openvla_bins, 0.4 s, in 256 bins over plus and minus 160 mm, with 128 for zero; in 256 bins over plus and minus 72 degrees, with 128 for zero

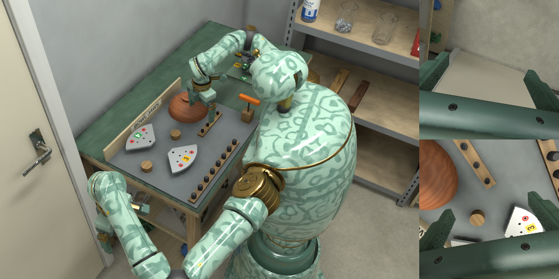R -31 -107 1505, -2 66 75, 63 59 -51, 107. L -251 258 1129, -1 68 73, -38 67 -63, 110. Base. Camera 1178, 2 -68 -74

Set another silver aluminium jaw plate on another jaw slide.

92 190 99 128 114 112 249 128 128 128 128 128 128 255 128 128 128
